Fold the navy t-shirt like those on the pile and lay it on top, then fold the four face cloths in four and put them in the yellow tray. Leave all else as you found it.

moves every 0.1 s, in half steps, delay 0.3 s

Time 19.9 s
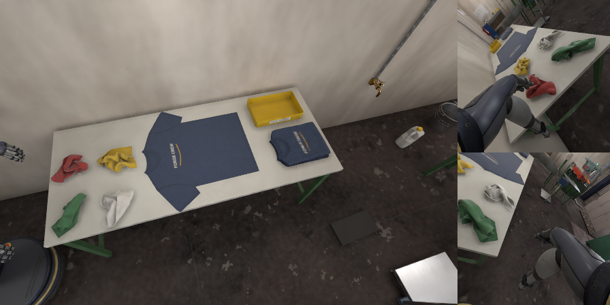C560 R265779287500600500600500503096t515488623i521606624m504606625r487607622l472604602e237747206 L224784398500600500400500497096t515512623i521394624m504394625r487393622l472396602e151797406

hold
B501500497
B502500489
B504500478
R501500496 L503500497 B506500468
B509500458
B511500449
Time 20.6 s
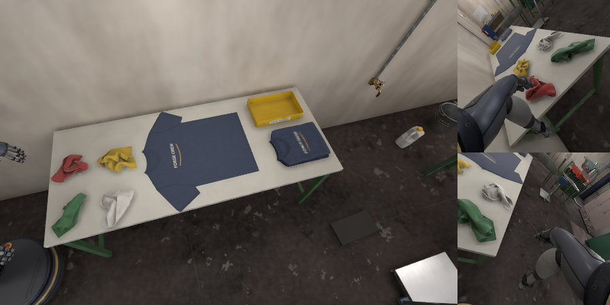C560 R266779284500600500600500501096t515488623i521606624m504606625r487607622l472604602e236747205 L227784396500600500400500499096t515512623i521394624m504394625r487393622l472396602e153797406

B512499441
R501500496 L501498496 B513499434
R500500496 B514499429
B515499426
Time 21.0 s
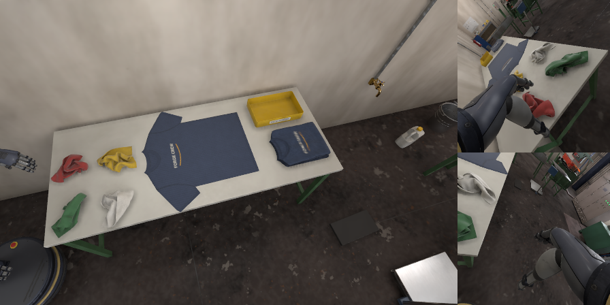C560 R271779267500600500599500488096t515488623i521606624m504606625r487607622l472604602e231747193 L248784383500600500401500512096t515512623i521394624m504394625r487393622l472396602e173797403

L501500498 B516499423
B516499422
B516499422
B515499424
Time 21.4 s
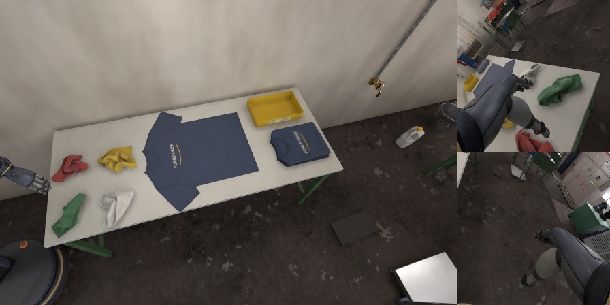C560 R273779237500600500594500466096t515488623i521606624m504606625r487607622l472604602e219747175 L276784355500600500406500534096t515512623i521394624m504394625r487393622l472396602e207797393

B515499427
B514499432
B513499438
L499500502 B511499446
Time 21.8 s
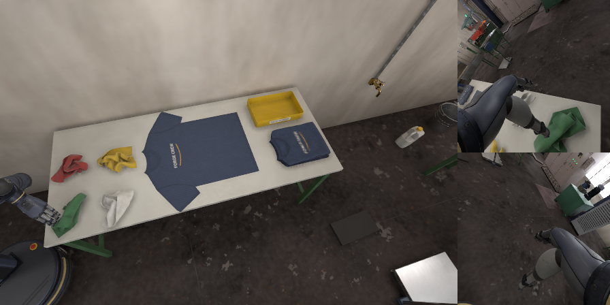C560 R268780206500600500584500445096t515488623i521606624m504606625r487607622l472604602e200747158 L299784320500600500416500555096t515512623i521394624m504394625r487393622l472396602e240797373

B509499454
B507499464
L499500504 B505499474
R501500503 L499500504 B504500484
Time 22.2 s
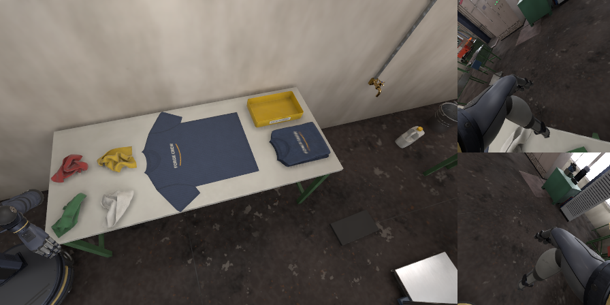C560 R259780183500600500572500431096t515488623i521606624m504606625r487607622l472604602e183747148 L310784290500600500428500569096t515512623i521394624m504394625r487393622l472396602e264797351

R502500505 L498500506
B503500502
R499498502 B508500508
B515500513
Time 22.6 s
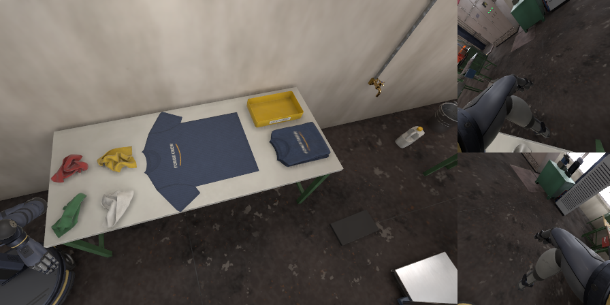C560 R255780175500600500567500426096t515488623i521606624m504606625r487607622l472604602e175747145 L313784278500600500433500574096t515512623i521394624m504394625r487393622l472396602e272797340

B521500518
B526500522
B532500527
B537501532
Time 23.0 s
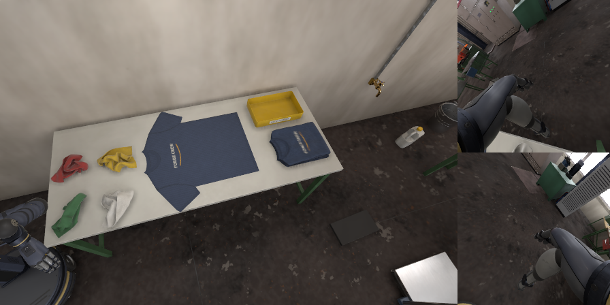C560 R260779174500600500569500427096t515488623i521606624m504606625r487607622l472604602e180747143 L316784279500600500431500573096t515512623i521394624m504394625r487393622l472396602e273797339

L502500501 B542501536
R504502500 B547501538
B551502541
B555502546
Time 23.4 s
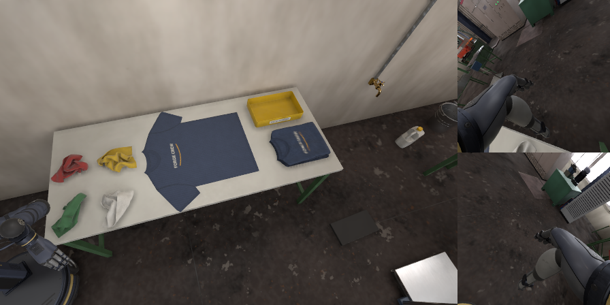C560 R277779172500600500575500434096t515488623i521606624m504606625r487607622l472604602e198747134 L324784281500600500425500566096t515512623i521394624m504394625r487393622l472396602e277797337

B559503547
B563503550
R502500501 B565503552
B568503554
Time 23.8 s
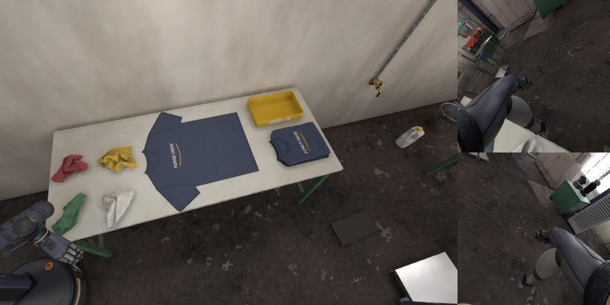C560 R304779172500600500583500444096t515488623i521606624m504606625r487607622l472604602e230747125 L337784286500600500417500556096t515512623i521394624m504394625r487393622l472396602e282797335

R499500502 L499500502 B570504556
B571504557
B572504557
B573504557
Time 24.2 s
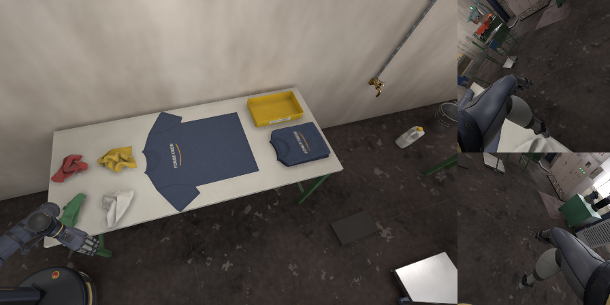C560 R338779176500600500591500458096t515488623i521606624m504606625r487607622l472604602e271747117 L352784294500600500409500542096t515512623i521394624m504394625r487393622l472396602e290797334

B573504558
B573504557
B572504556
B570504555
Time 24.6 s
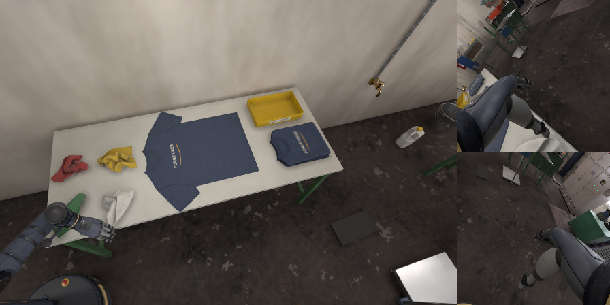C560 R374779187500600500597500475096t515488623i521606624m504606625r487607622l472604602e318747118 L366784305500600500403500525096t515512623i521394624m504394625r487393622l472396602e298797334

B569504554
B567504552
B564504549
B560503546
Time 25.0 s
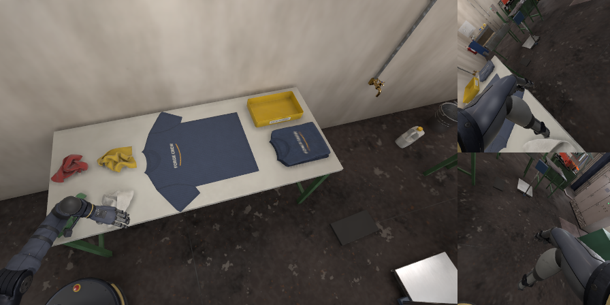C560 R407780204500600500600500492096t515488623i521606624m504606625r487607622l472604602e364747126 L379784319500600500400500508096t515512623i521394624m504394625r487393622l472396602e306797335

B557503543
B553503541
B549503538
L500500500 B544502533
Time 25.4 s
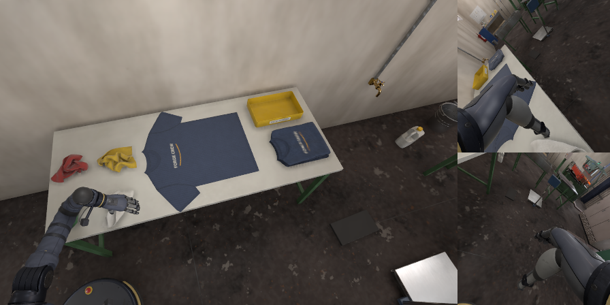C560 R433780223500600500600500507096t515488623i521606624m504606625r487607622l472604602e404747140 L388784333500600500400500493096t515512623i521394624m504394625r487393622l472396602e314797338

B539502528
R499498497 B534502525
B529501522
B523501516
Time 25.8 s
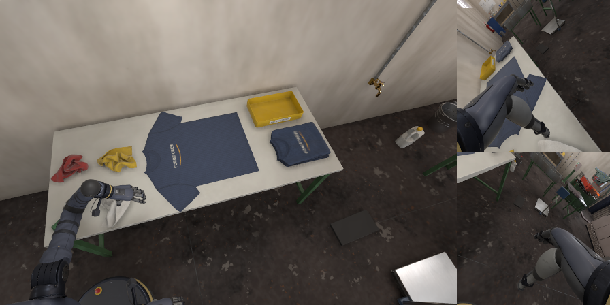C560 R451780241500600500598500519096t515488623i521606624m504606625r487607622l472604602e433747155 L393784344500600500402500481096t515512623i521394624m504394625r487393622l472396602e319797340

R499498497 L501498498 B517501512
L499498497 B512501508
R497498497 B506501504
B503501502
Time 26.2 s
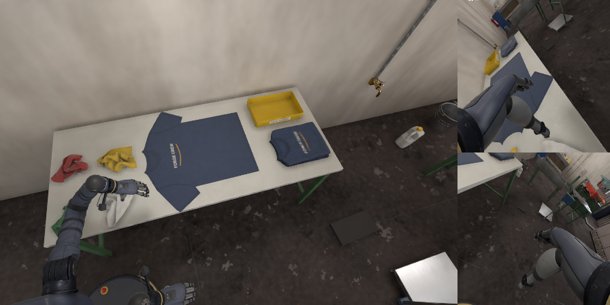C560 R460780251500600500597500525096t515488623i521606624m504606625r487607622l472604602e449747165 L395784351500600500403500475096t515512623i521394624m504394625r487393622l472396602e322797342

B506501502
B512501502
B518501500
B525501497
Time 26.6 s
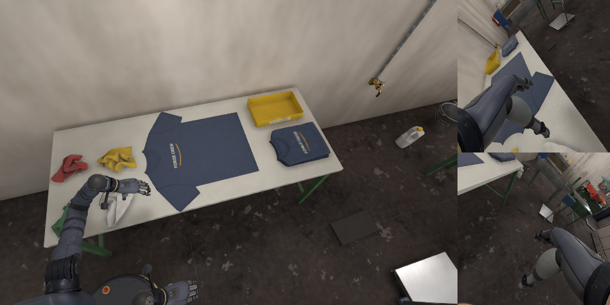C560 R462779252500600500597500526096t515488623i521606624m504606625r487607622l472604602e453747167 L397784351500600500403500474096t515512623i521394624m504394625r487393622l472396602e324797343

B531501495
L503500499 B537500493
B542500492
B547500493
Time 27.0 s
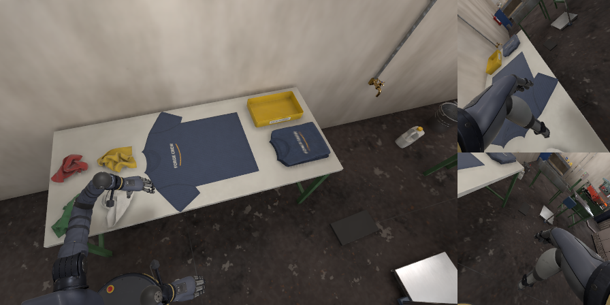C560 R470779257500600500596500527096t515488623i521606624m504606625r487607622l472604602e461747171 L403784355500600500404500473096t515512623i521394624m504394625r487393622l472396602e329797345

B552499494
B556499493
B560499495
B563499496
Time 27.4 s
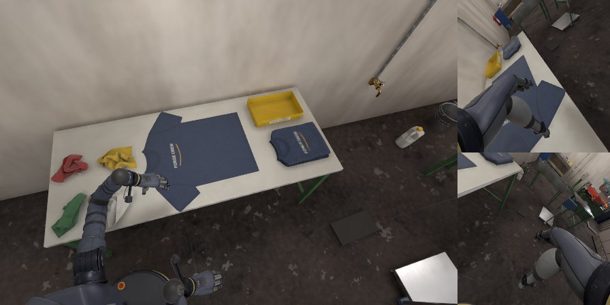C560 R489779262500600500596500527096t515488623i521606624m504606625r487607622l472604602e478747176 L422784360500600500404500473096t515512623i521394624m504394625r487393622l472396602e347797350

B566499496
B568499497
B570499498
B572499499
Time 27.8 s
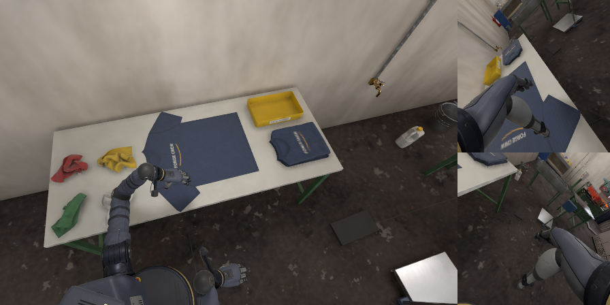C560 R515779268500600500596500527096t515488623i521606624m504606625r487607622l472604602e503747183 L449784367500600500404500473096t515512623i521394624m504394625r487393622l472396602e373797357

B573499500
B573499500
B572499501
B571499501
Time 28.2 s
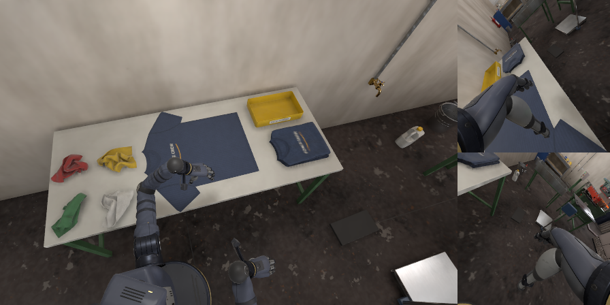C560 R545779276500600500596500526096t515488623i521606624m504606625r487607622l472604602e533747190 L480784375500600500404500474096t515512623i521394624m504394625r487393622l472396602e403797365

B570499502
B568499502
B565499502
B562499502
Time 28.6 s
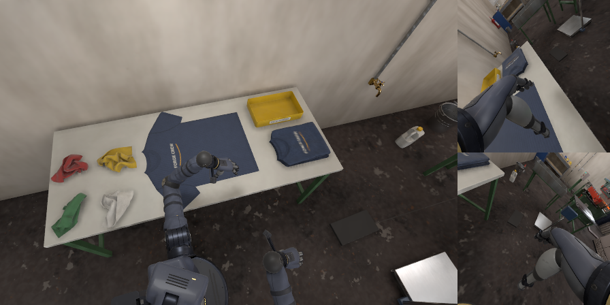C560 R576779284500600500597500526096t515488623i521606624m504606625r487607622l472604602e563747198 L511784383500600500403500474096t515512623i521394624m504394625r487393622l472396602e434797373

B558500503
B554500503
B550500501
B546499500
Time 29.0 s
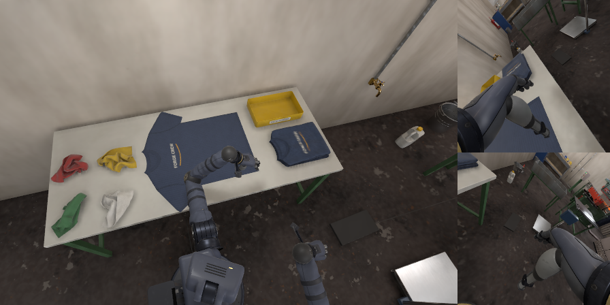C560 R604779292500600500597500526096t515488623i521606624m504606625r487607622l472604602e591747206 L538784390500600500403500474096t515512623i521394624m504394625r487393622l472396602e462797381

B541499500
B535500501
B529500503
B523500501
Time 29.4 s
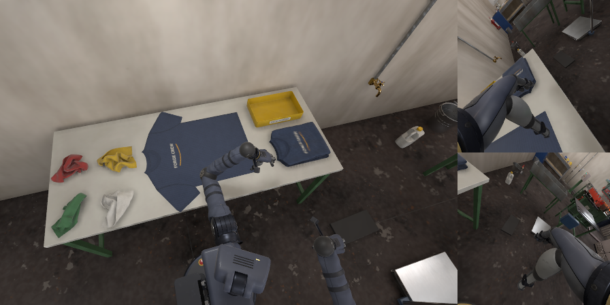C560 R624780297500600500597500526096t515488623i521606624m504606625r487607622l472604602e613747212 L559784396500600500403500474096t515512623i521394624m504394625r487393622l472396602e484797387

B517500500
B510500499
B504500499
hold
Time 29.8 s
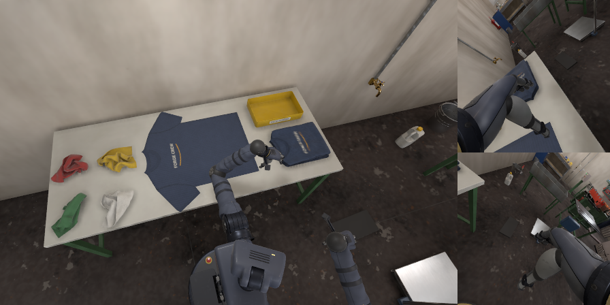C560 R636779301500600500596500527096t515488623i521606624m504606625r487607622l472604602e626747216 L570784400500600500404500473096t515512623i521394624m504394625r487393622l472396602e496797390

hold
hold
hold
hold
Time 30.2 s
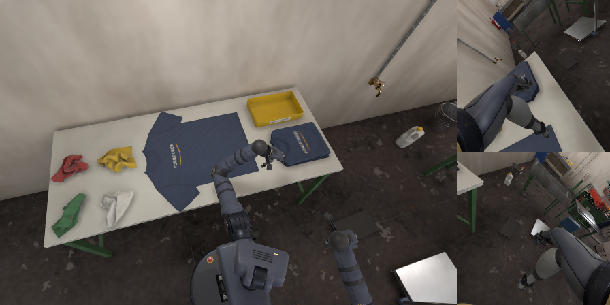C560 R637779302500600500596500527096t515488623i521606624m504606625r487607622l472604602e629747217 L571784400500600500404500473096t515512623i521394624m504394625r487393622l472396602e498797391

hold
hold
B500500503
B500500513
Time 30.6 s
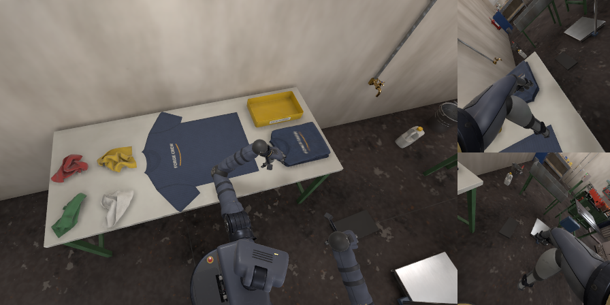C560 R637779301500600500596500526096t515488623i521606624m504606625r487607622l472604602e629747216 L571784400500600500404500474096t515512623i521394624m504394625r487393622l472396602e499797391

B500500528
R497500503 L497500501 B500500542
L495500502 B500500554
B500500563
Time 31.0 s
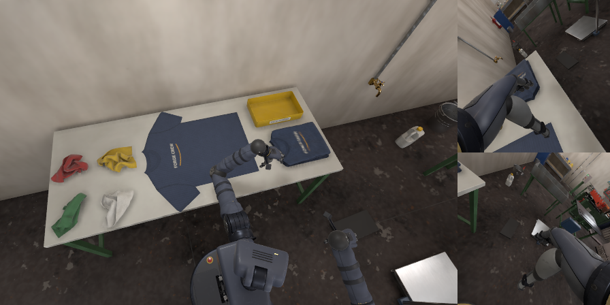C560 R636779304500600500596500529096t515488623i521606624m504606625r487607622l472604602e629747218 L568784401500600500404500471096t515512623i521394624m504394625r487393622l472396602e497797391

L497500501 B500500569
R500498500 B500500571
B500500570
B500500565
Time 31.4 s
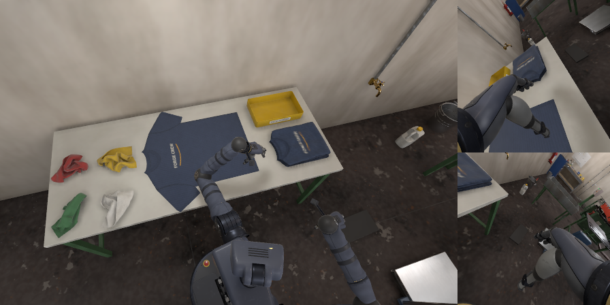C560 R626780324500600500589500545096t515488623i521606624m504606625r487607622l472604602e634747236 L542784408500600500411500455096t515512623i521394624m504394625r487393622l472396602e476797386

B500500557
R501500498 B500500546
B500500533
L503498497 B501500519
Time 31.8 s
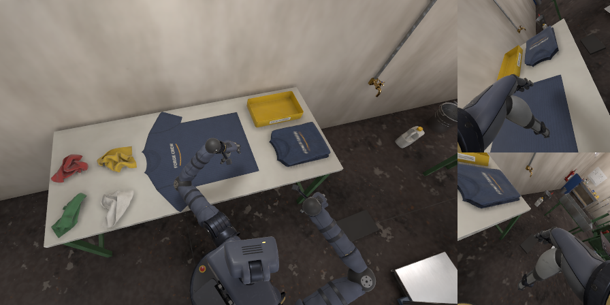C560 R610779345500600500578500562096t515488623i521606624m504606625r487607622l472604602e635747261 L510784410500600500422500438096t515512623i521394624m504394625r487393622l472396602e450797374

R503500497 L505500498
L506500500
hold
hold
